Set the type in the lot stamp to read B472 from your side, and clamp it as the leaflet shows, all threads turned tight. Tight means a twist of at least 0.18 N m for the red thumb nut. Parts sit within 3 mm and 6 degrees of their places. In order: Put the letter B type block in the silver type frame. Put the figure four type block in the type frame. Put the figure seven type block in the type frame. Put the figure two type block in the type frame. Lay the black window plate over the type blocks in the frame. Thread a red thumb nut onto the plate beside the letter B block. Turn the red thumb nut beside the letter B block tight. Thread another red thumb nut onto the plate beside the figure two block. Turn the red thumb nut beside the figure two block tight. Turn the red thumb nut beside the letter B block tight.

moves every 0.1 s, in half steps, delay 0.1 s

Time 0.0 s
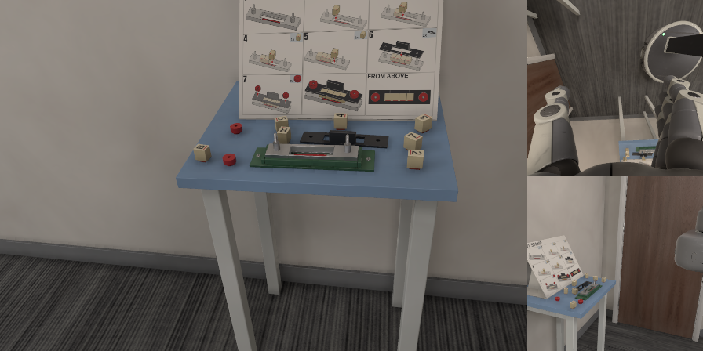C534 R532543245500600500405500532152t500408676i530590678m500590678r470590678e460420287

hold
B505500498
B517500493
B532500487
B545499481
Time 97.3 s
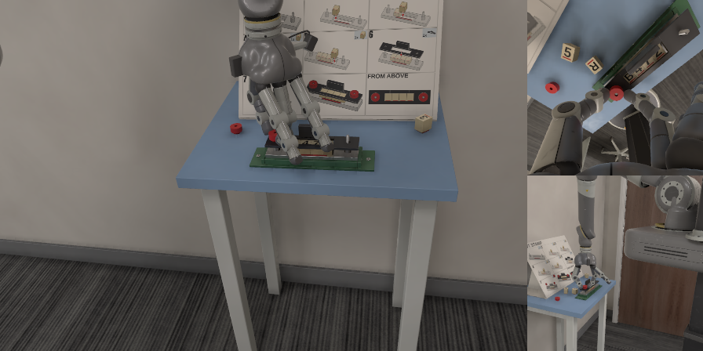C534 R493602432500600500539500408023t500479677i530626656m500525679r470626656e450446416

R502500496500612500500t500501497
R502500496500610500500t500503497e460522527
R500502496498610499500t500504498
R499502497498604499500t500505500
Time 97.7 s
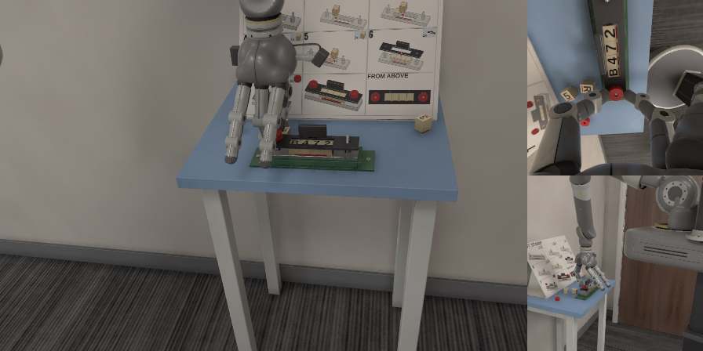C534 R494602432499600500455500411023t500478674i530626656m500525679r470626656e440450423

R498500499500568500500t500505501
R499500497500524500500
Rt500505501
Rt500503501
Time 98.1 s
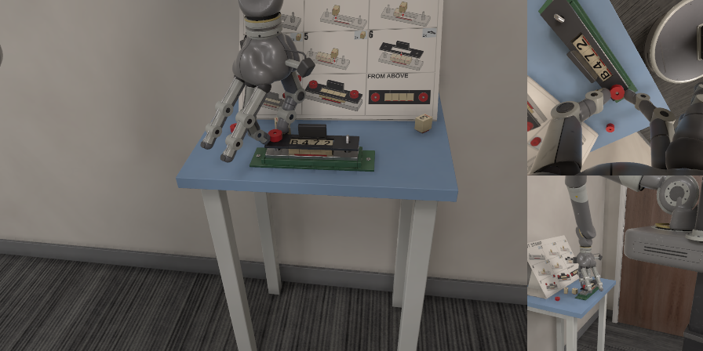C534 R494602432500600501423500437022t500480676i530626656m500525679r470626656e434454427

Rt500502501m500499500
Rt500501500
R498504495500492500500t500499499m500501500
R498502495498456499500t500498499m500502500
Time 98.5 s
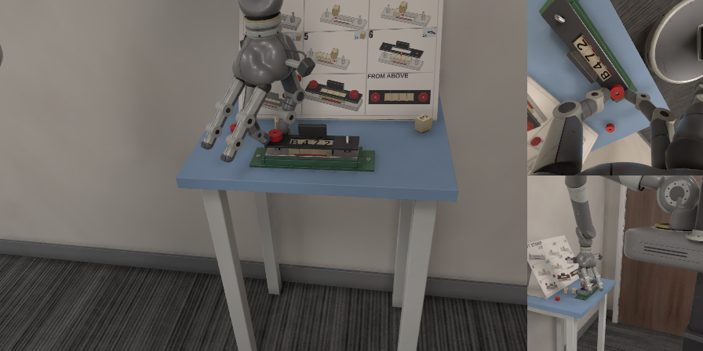C534 R494602432500600501423501436023t500480677i530626656m500526679r470626656e434454427

R500500496497412501500t500497499m500504500
R499492497499392502500t500496499m500505500
R500486500500388500500t500494499m500501499e547460463
R498482499500388500500t500494499i500499501m500498499r500499501
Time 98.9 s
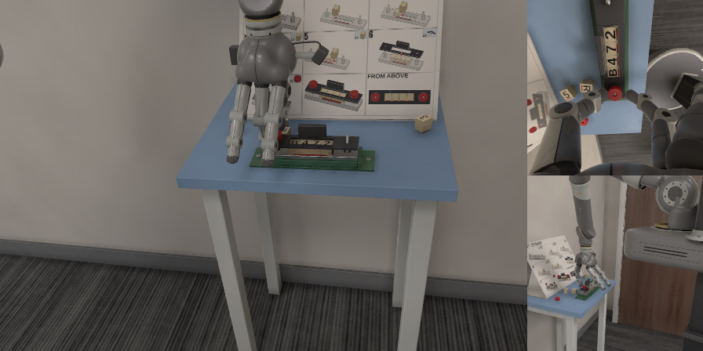C534 R494601432500600500478500402031t500475676i530626656m500530679r470626656e439450423

R500484500499390502500t500496500m500497499
R502490501499390502500t500499500
R502496501500390500500
R500498500502390501500m500499500
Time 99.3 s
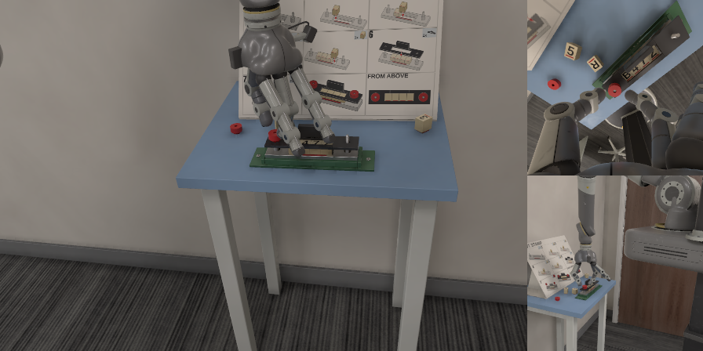C534 R494598432500600499551499414033t500471676i530625656m500527678r470625656e448443415

R500500500499392502500
R500500500500392500500
R499500502500390500500
R500500500500390500500
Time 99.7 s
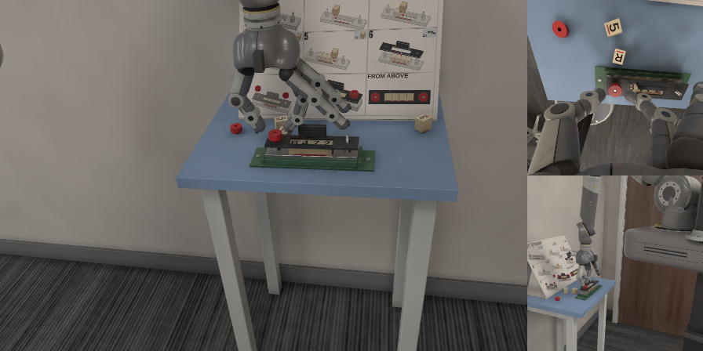C534 R494598432500600500598500481032t500471676i530625657m500527678r470625656e457440408

R500500500499392502500
R500500500499392502500
R500500500500390500500
R501500498500390500500
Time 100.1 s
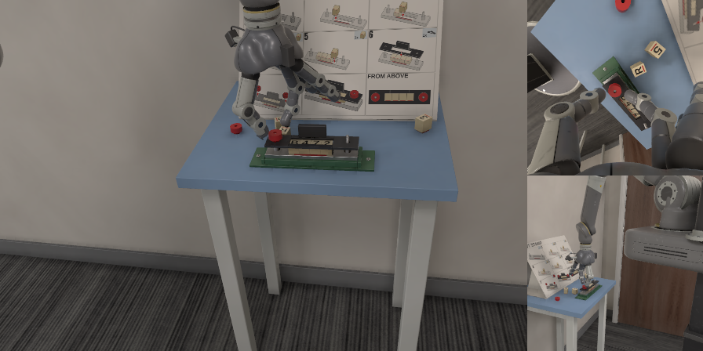C534 R494598432500600500571500570032t500471676i530625657m500527678r470625656e464440402

R500500500499390502500
R500500500499392502500
R500500500500392500500
R498504499500390500500
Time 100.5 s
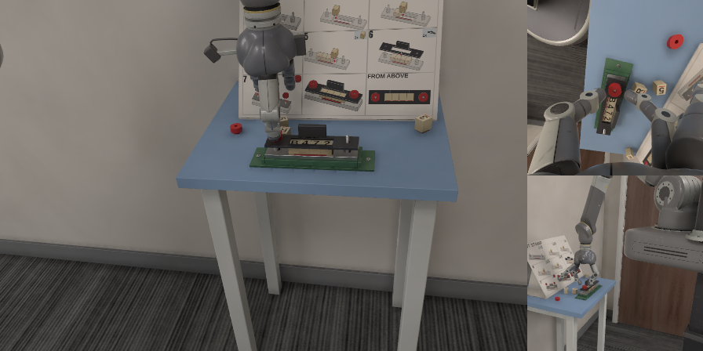C534 R494598432500600500505500600032t500471676i530625657m500527678r470625656e470440396

R498508499500396500500
R502506501500434500500
R502502501500478500500
hold
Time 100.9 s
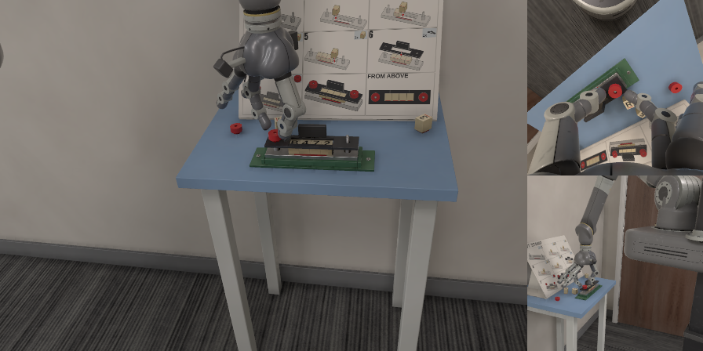C534 R494599432500600500437500578032t500471676i530625657m500527678r470625656e476442391

hold
Rt500507500i500501499m500496500r500501499
Rt500505501m500497501
Rt500505501m500497501
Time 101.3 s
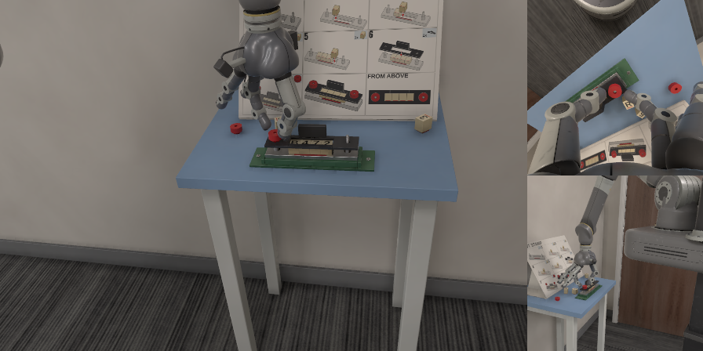C534 R494599432500600500437500578030t500472676i530625656m500526678r470625656e476442391

Rt500506500m500496500
Rt500507500m500495500
Rt500506499m500495499
Rm500495499
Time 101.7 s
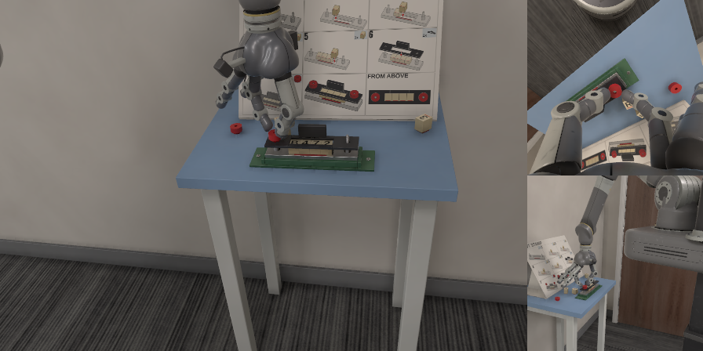C534 R494599432500600500438500578017t500480676i530626656m500520679r470626656e476442391

Rt500504499m500495499
Rt500504499
Rt500505499m500495500
hold
Rm500495499
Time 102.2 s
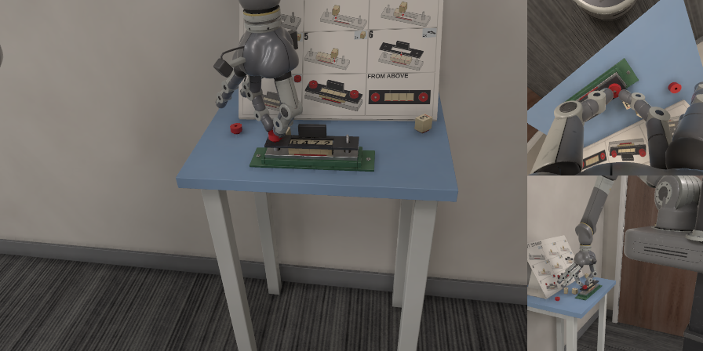C534 R494599432500600500438500578008t500485675i530626656m500516679r470626656e476442391

Rt500499500m500495498
R499508497t500497501m500494498
R500514496500508500500t500496501m500495498
R500514496500546500500t500493502
R500514496499586502500t500491502
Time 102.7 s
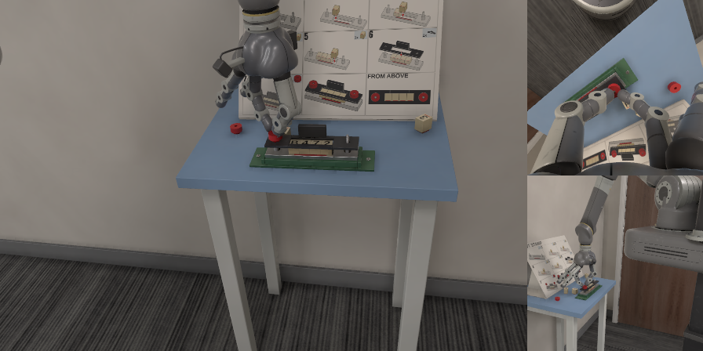C534 R494599432500600500439500579005t500486675i530626656m500514678r470626656e476442391

R500514496499604502500t500488503
R498514495499608502500t500488504m500497499
R499514493499610502500t500489504m500498500
R497514492499610502500
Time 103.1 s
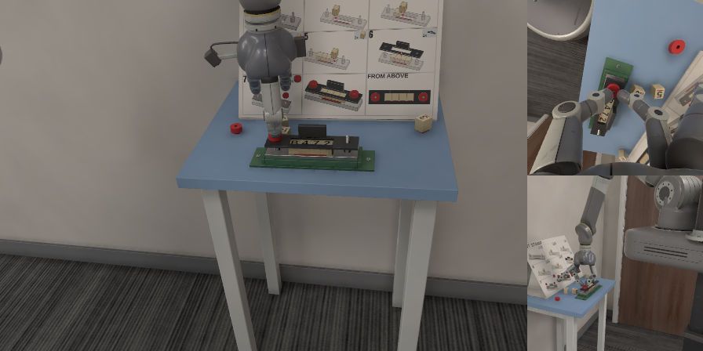C534 R494599433500600501497499600006t500484674i530626656m500513677r470626656e471441396

R496514494498608499500
R495514493498608499500
R494514495500608500500
R494514495500608500500
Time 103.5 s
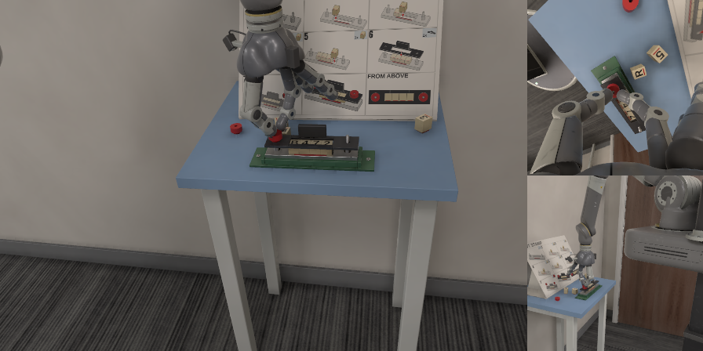C534 R495599432500600500578500562006t500484674i530626656m500513678r470626656e464441403

R493514496499608502500
R492514498499608502500
R491514500500608500500
R491514500498608499500
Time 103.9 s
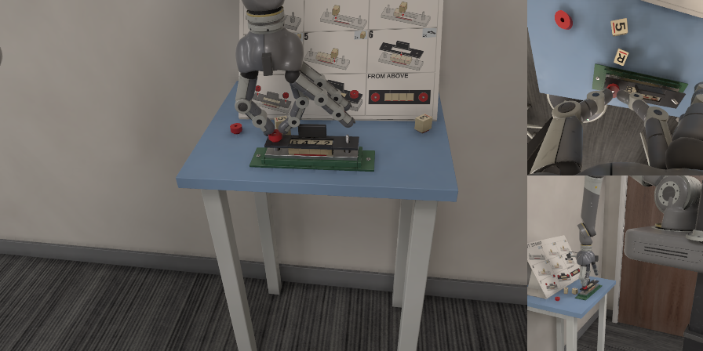C534 R495599431500600500599500484006t500484674i530626656m500513678r470626655e458442408

R492514503498608499500
R492514503500608500500
R494514504500608500500
R496514504498600499500e463524533
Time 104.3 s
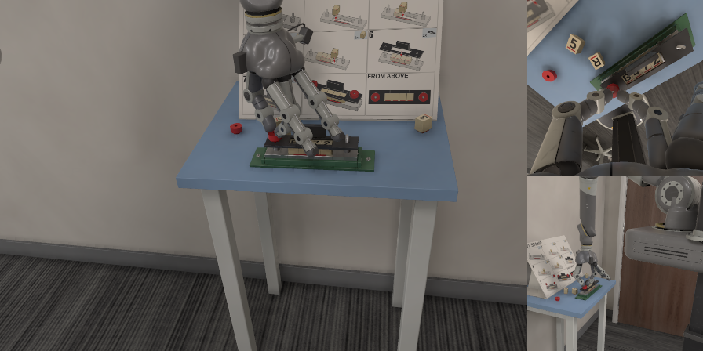C534 R494599431500600500564500423006t500484674i530626656m500513678r470626655e450444415

R496514507498562499500e478520522
Re489514512
hold
hold
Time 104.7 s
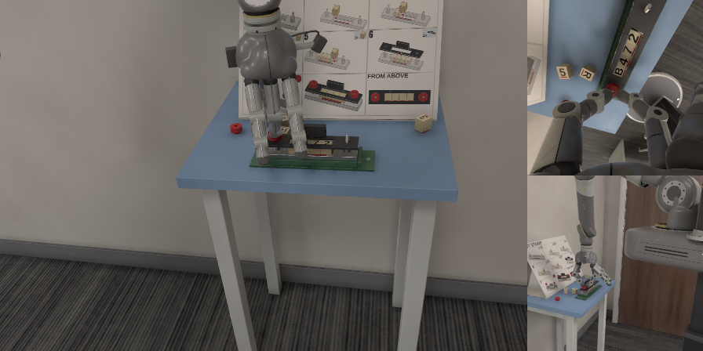C534 R494599431500600500510500401006t500483675i530626656m500512677r470626655e445446419

R501504507t500495502m500501500
R503496508500494500500t500499500m500499500
R501496507500454500500t500500499m500502500
R501496503500410500500t500500499m500502500
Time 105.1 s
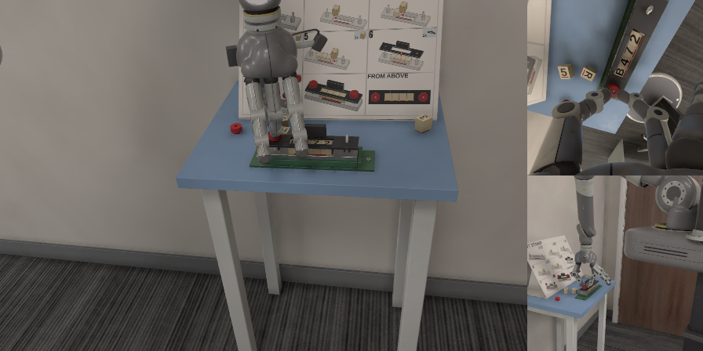C534 R494599432500600500512500401010t500480676i530626656m500514678r470626655e445445419

R502498501500392500500t500497499m500503499
R502500501500390500500t500492501m500509500
R499500502500390500500t500492501i500499501m500510500r500499501
R498498499500390500500t500493501
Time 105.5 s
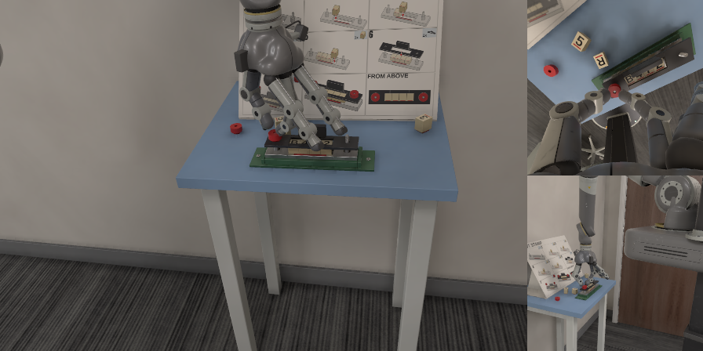C534 R494599432500600500577500437015t500479675i530626656m500517677r470626655e452442413

R500500500500392500500
R500500500500392500500m500502500
R500500500499392502500
R500500500499392502500
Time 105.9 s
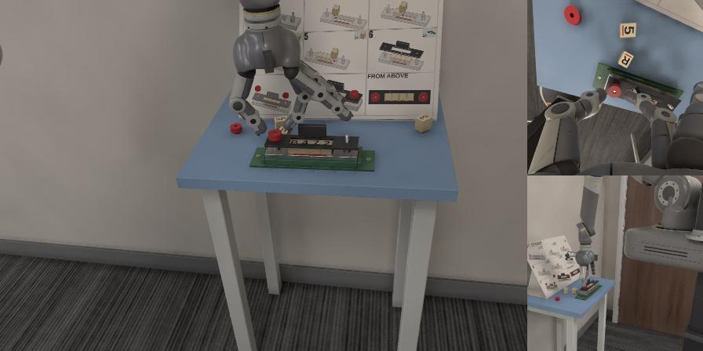C534 R494599432501600500599499517029t500473676i530625656m500525678r470625656e460440406

R500500500500392500500
R500500500500390500500
R500500500500390500500
R501500498500392500500
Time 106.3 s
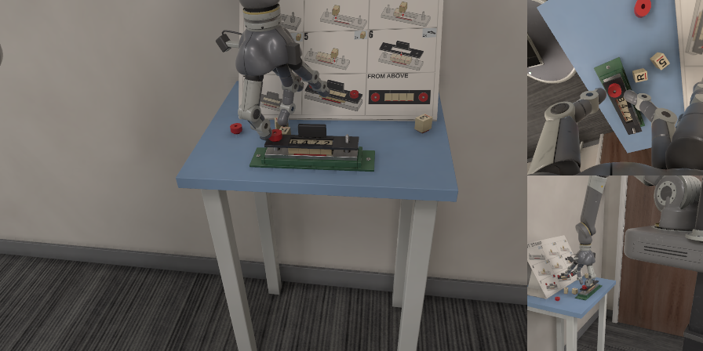C534 R494599432500600500552500585030t500472676i530625657m500526678r470625656e466440400

R499500497499392502500
R500502500499392502500
R500506500500392500500
R500512500500400500500
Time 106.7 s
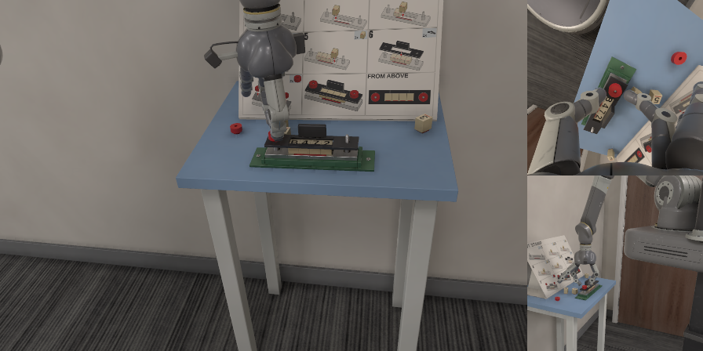C534 R494599432500600500471500596030t500472676i530625657m500526678r470625656e473441394

R498518499500438500500
R500520500500480500500
R500512500
hold
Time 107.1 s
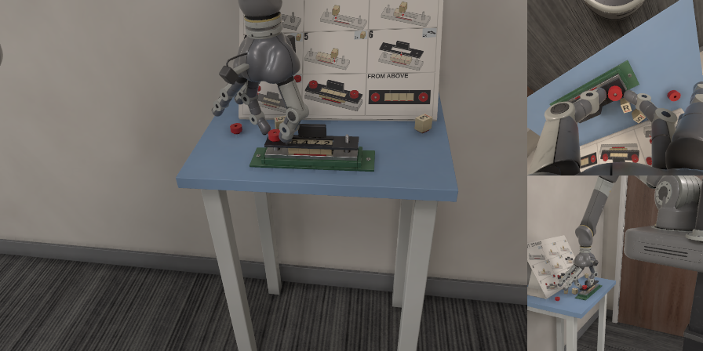C534 R494602432500600500429500570030t500472676i530625657m500526678r470625656e477444391

hold
Rt500504500m500496500
R500498500
Rt500504500m500496500
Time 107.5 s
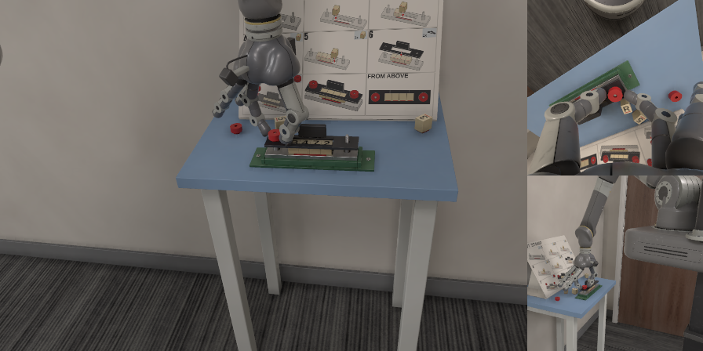C534 R494602432500600500429500571029t500473676i530625657m500525678r470625656e477445392

Rt500504500m500496500
R498500499500502500500t500499500m500496500
R498500499500512500500t500509497i500497503m500486495r500497503
R500500500500548500500t500519492i500493506m500472487r500493506
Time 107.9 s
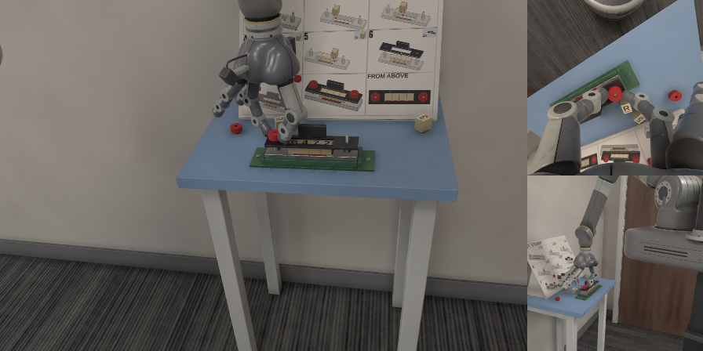C534 R494602432500600500430500571023t500476676i530625657m500522678r470625656e477444392

R500500500500586500500t500527487i500493506m500462479r500493506
R500498500500604500500t500526488i500492506m500463480r500493506
R500498500500606500500t500526488i500492506m500462480r500492506
R500498500500606500500t500526489i500492506r500492506
